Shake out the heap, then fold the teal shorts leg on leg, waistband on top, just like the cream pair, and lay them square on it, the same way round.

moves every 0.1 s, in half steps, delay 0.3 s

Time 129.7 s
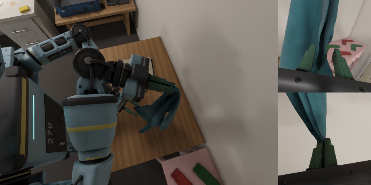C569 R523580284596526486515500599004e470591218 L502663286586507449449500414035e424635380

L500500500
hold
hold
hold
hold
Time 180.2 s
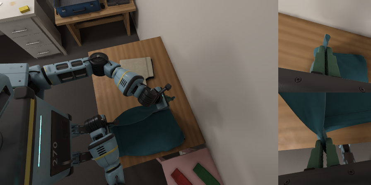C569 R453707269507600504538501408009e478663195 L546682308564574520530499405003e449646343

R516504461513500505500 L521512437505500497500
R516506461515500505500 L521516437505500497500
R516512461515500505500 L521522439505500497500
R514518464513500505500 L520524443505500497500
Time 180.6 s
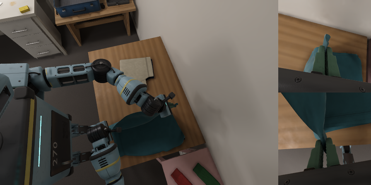C569 R456707261504599513538511408009e478664181 L550684296565573522530502405003e454646331

R512518470511500504500 L516522454504500499500
R509516477509500504500 L511518466502500498500
R506510489 L506512481
hold
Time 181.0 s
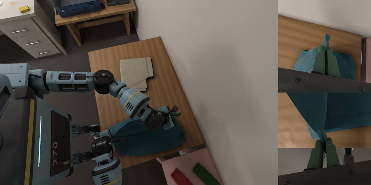C569 R460710254500597523538522410009e475666166 L555689283566571524530505405003e457647316

hold
hold
hold
L500500500
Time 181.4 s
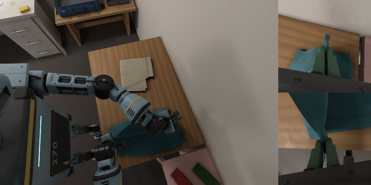C569 R460712252499597526537524410009e473666162 L556690281566571525530505405003e457648313

R500500502 L499500504e501492506 B500500498
R499500504 L498500512 B500500496
R499500506500498500500 L497498516502498500500 B500500494
R498500508500496500500 L496500522502496500500 B500500492
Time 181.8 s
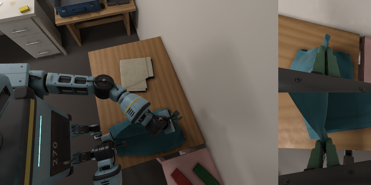C569 R460712252499597525537524410009e473666163 L556690281566571524530505405003e457647313

R498500512500496500500 L495498523500496500500 B500500489
R497500514500494500500 L494498529500494500500 B500500487
R499500514500494500500 L493500535500494500500 B500500485
R499500516500494500500 L492500539500494500500 B500500484
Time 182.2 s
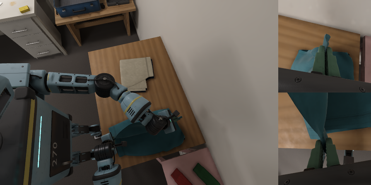C569 R460712252499597525537524410009e472666162 L556690281566571524530505405003e458647315

R498500518500494500500 L491500543500492500500 B500500482
R498498520500492500500 L489500545500492500500 B500500481
R496498522502490500500 L488500549500492500500 B500500479
R497500522500492500500 L489500551500490500500 B500500478
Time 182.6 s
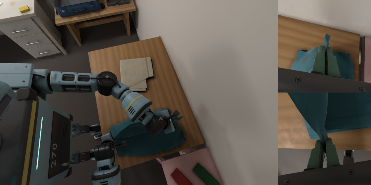C569 R460712252499597525537524410009e469667162 L556690281566571525530505405003e461648318

R497500522500492500500 L489500553500490500500e494496540 B500500478
R497500522500490500500 L489498553500492500500 B500500477
R497500524500490500500 L489498555500492500500 B500500477
R497500524500492500500e512494523 L487502554500490500500 B500500477
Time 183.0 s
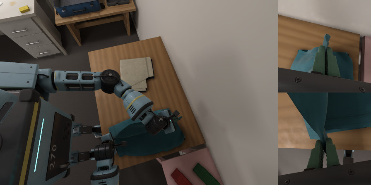C569 R460712252499597525537524410009e464667162 L555690281566571525530505405003e464649322

R497498524500492500500 L489500555500490500500 B500500477
R497500522500490500500 L489498553502490500500 B500500477
R497500522500490500500 L490498549500492500500 B500500477
R497500522500492500500 L488500549500492500500 B500500478
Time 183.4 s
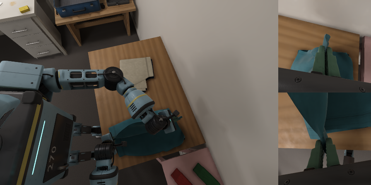C569 R460712252499597525537524410009e461666161 L556690281566571525530505405003e468650325

R497498522502492500500 L490500547500492500500e491496535 B500500480
R498500518502494500500 L491500543500492500500 B500500482
R499500516500494500500 L492500539500492500500 B500500483
R497500516500494500500 L490502537502494502500 B500500484
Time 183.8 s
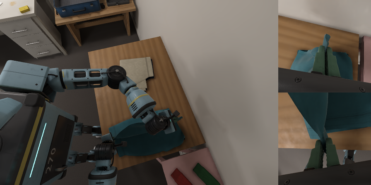C569 R460712252499597526537524410009e456666161 L556690281567570524529505405003e471650328

R499498514500494500500 L493498531502496500500 B500500486
R500500512500496500500 L495498525500496500500 B500500488
R498500510500496500500 L496500522500496500500 B500500490
R499500506 L496500518500496500500 B500500493
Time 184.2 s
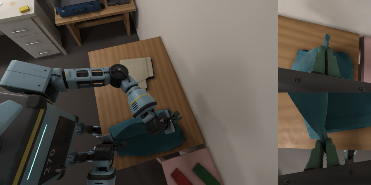C569 R460712252499597526537524410009e453666161 L556690281566571524529506405003e474650329

R499500504500498500500 L498500512 B500500495
L499500506
L500500502
hold
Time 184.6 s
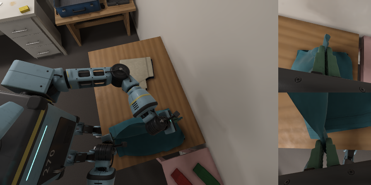C569 R460712252499597526536524410009e452666161 L556690280566571524529505405003e475650330

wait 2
R500498500 L500498500
L500496500
R500496500e510510500 L500494500e509508506
Re518520500 Le514516511
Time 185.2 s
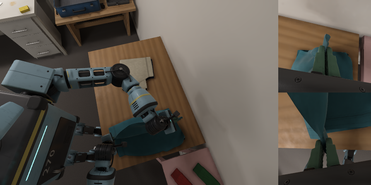C569 R460712252499597526537524410009e452666161 L556690280566571524529505405003e475650330

R500500500e524530503 L500500502e520524512
R504492501e526528503 Le520522512
Re527534506 Le522528511
Re529538508 L500494500500500498500e523532509
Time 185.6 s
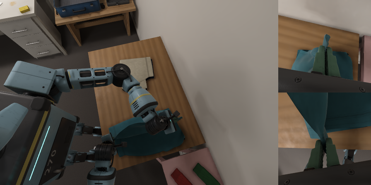C569 R460712252499597526536525410009e455670162 L556690280566571524529505404003e478653332

Re529540510 Le523534507
Re528538512 L502494500e521532506
R500498502e528536514 Le520532504
Re524532513 L500498500e518530502
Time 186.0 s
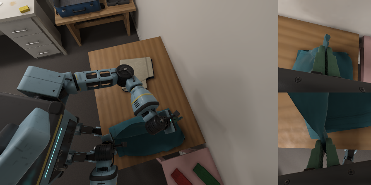C569 R460712252499597526537524410009e461678163 L555690280566571524529505404003e482660334

Re520530512 L500500500e514526501
R500500500e518526510 L500500500e513522499
Re515520507 L500502500e511520498
Re511516506 L500502500e507516497
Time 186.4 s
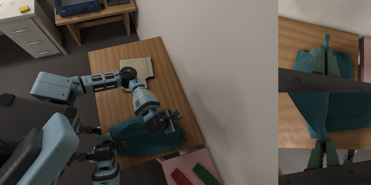C569 R460711252499597526537524410009e466686166 L556690281567571524529505404003e486667335

R500502500 Le504510499
hold
hold
hold
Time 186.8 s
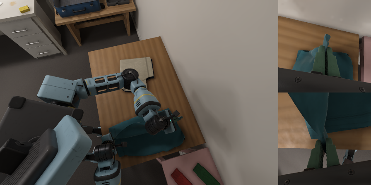C569 R460712252499597526537524410009e468689167 L556690281567570524529505404003e488671334

R500502500
hold
hold
hold
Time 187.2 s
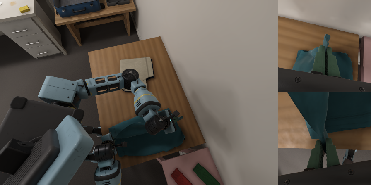C569 R460712252499597526537524410009e468689167 L556690280567570524529505404003e488671334

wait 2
R503504495502500500500 L505508487
R507510487505500503500 L510518473502500502500
R510514482507500504500 L514526462504500503500
R511518478507500504500 L517528457504500501500
R511520476507502504500 L518534455504500501500
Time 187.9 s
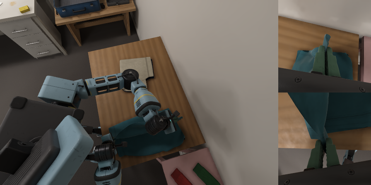C569 R461712251499596526537525410009e467690165 L556691279566571524529506404003e488671332

R511522476508502502500 L518538453506500501500
R511524478508500502500 L518542455506500501500
R510524480507500504500 L515544456504500501500
R512524482509500504500 L514544462504500501500
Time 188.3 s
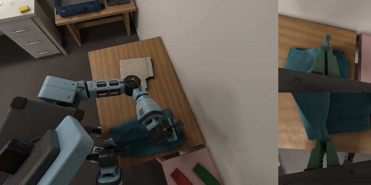C569 R463716246496595532535531412009e463694156 L560698269565571527529509405003e491674321

R512526482509500504500 L515546466506502501500e503508458
R510528482507500504500 L515548468505502503500e500508459
R507528485507500504500 L512548470e498512459
R509528488508500502500 L512552472504502501500
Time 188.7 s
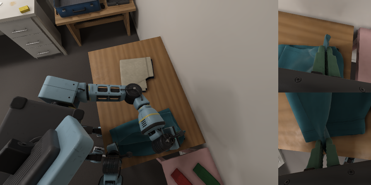C569 R466721242494592538535538414009e457698148 L564707261565570530529513405003e491676310

R509530488506500501500 L512556474506502501500
R511530488505498503500 L511558476506502501500
R509530488507498504500 L511558478506502501500
R508530489508500502500 L510558482
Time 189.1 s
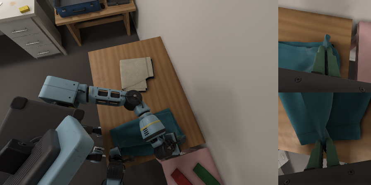C569 R468728239492590543534543417009e452701143 L567719254564570532528517406003e490680301

R508528491506500501500 L507554485504500503500
R507524495504500501500 L506546489504500501500
R505520497504500501500 L504538493504502501500
L501522496
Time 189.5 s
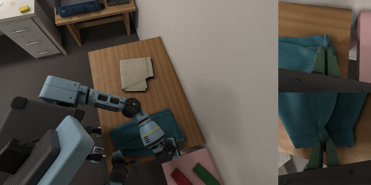C569 R470735237489587548534549419009e447704140 L569732250563569534527521406003e488684291

hold
R500500500 L500500500
hold
R500500500500500502500 L502500502
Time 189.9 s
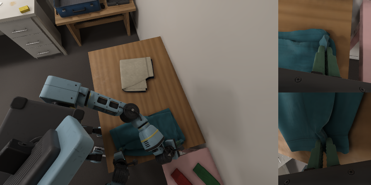C569 R471737236489586550533550420009e446705139 L570737248564569535526523406003e486685287

R500500500507500504500 L504500503
R502500500515500507500 L507500506500500498500
R500500498520498510500 L511500508501500496500
R500498498525498509500 L512500511501500496500
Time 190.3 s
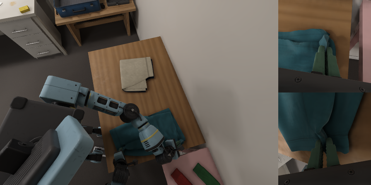C569 R471737236487584553532554422009e445705139 L571737249564569535527523406003e486685287

R500498498525500509500 L512500509
R500498498519500508500 L509498506500500498500
R500500498509500504500 L505498503
hold
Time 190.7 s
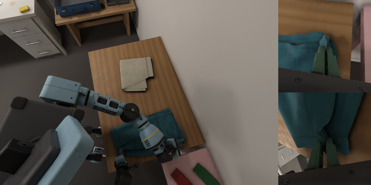C569 R471737236481574565529567432009e440707136 L573737251565568535527522406003e487685288

hold
hold
hold
R500496502500500500520 L500498500500500498517
R500490498 L499496496
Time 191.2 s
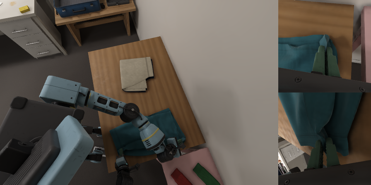C569 R471737236480571568528570435009e438708135 L573737251565567535527522406003e487685288

R504490478496500499500 L499494475494502499500
R511490457493502496500 L498490453486502497500
R513484450489502496500 L493480447483500494500e500488488
R513474456485500495500 L485470454480500496500
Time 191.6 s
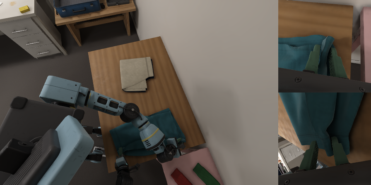C569 R471735234480572567528570434029e439707134 L573736249566567533527520406020e486685287

R513460468481500492500 L478456469482500500500
R513448476479500492500 L475448484483500505500
R511446486481500492500 L477446495486500507500
R509450494485500493500e536462505 L480452500491500506500
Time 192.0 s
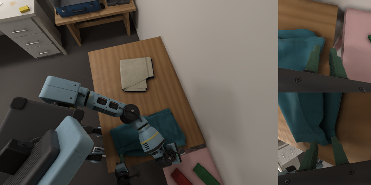C569 R474728224485581557531559425029e440701129 L570728239568570523527505404020e487683287

R507470497491500496500 L488472500495500505500
R502490500
L500502500500500500500
hold
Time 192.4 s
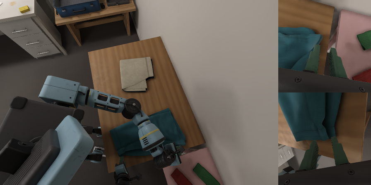C569 R476720222489586550533550420029e447693129 L566720238565574518527500404020e489681293

hold
B500500501
B500500509
B500500525
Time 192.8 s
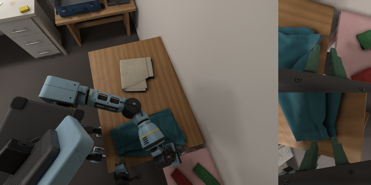C569 R476720222489586549533550420029e447693129 L566720238565574518527500404020e489681293

B500500542
B500500555
B500500562
B500500565
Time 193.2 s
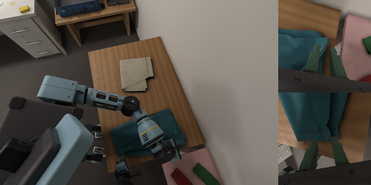C569 R477720229485586549539550423029e455693134 L566720251564574523533500406020e486681300

B500500562
B500500554
B500500542
B500500526
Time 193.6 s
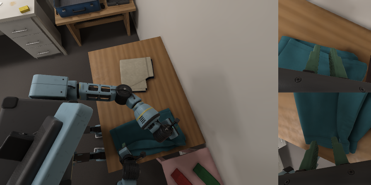C569 R479720246476586545553550432029e475693149 L562720285558574534551500414020e473681318

hold
hold
R500500500498494498503 L487498505502508502500 B500500500
R502500502497488495509 L471496512501518504503
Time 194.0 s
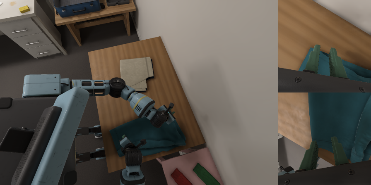C569 R478720254472586542559550436029e483693157 L557721300555574539558500419020e467681326

R501500506498482491500 L457494518501524506500
R501502506496478491507 L450494516503528507500
R501502504496476491500 L444494515504532509503
R502502502496474489507 L440494514504536511505
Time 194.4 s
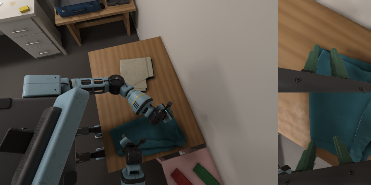C569 R478720255472588539566547441038e484693159 L552720302557575533548502412023e463682335

R502502502496474489500 L438494514502536511500e463494572
R504502503494474489507 L438496512502536509500e463490568
R504504503495474487500 L437496507504536509500
R502504500496474489507 L436498505504536511504
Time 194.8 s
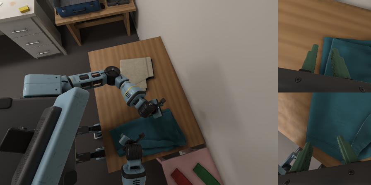C569 R479720256473592530581538455058e487691164 L537719305558579518520507402028e456683351

R504502501496474489500 L436498503504536511500
R504504501494474489507 L436500501504536511503
R504504501494474489500 L437500497502536511500
R504504499496474489507 L438500495502536511500e468484538
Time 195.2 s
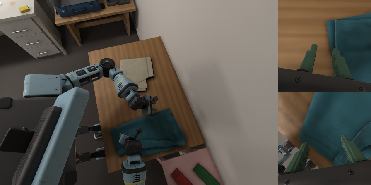C569 R480721256476594522590530469066e489689169 L524718306556583506496510401032e447681363

R504506499496474489500 L436502493504536511500
R504504499496474489507 L437500489504536511504
R504504499494474489500 L438502485504536511500
R504506499494476489506 L438502483504536511503
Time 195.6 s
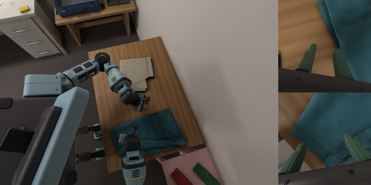C569 R480722256480597515597522487079e491687172 L510718305549587493468511406035e440679371

R504506499496476489500 L439502481502536511500
R504510499496476489505 L439502477502536509504
R505516497496478489500 L438504475504536509500
R505522495496480491505 L436504474504536511504e495490505
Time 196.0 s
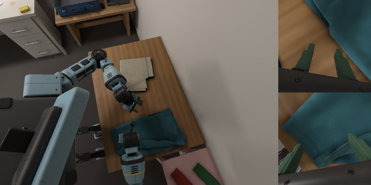C569 R481723255487599508599513505092e492685176 L496718301539591483443509418042e435677376

R505530495498480491500 L436504474504536511500e497490504
R506536493498480491505 L436506472504536511503e502494502
R506538491496482491500 L436510474502534511500
R506534493495482493503 L442506476502530509500
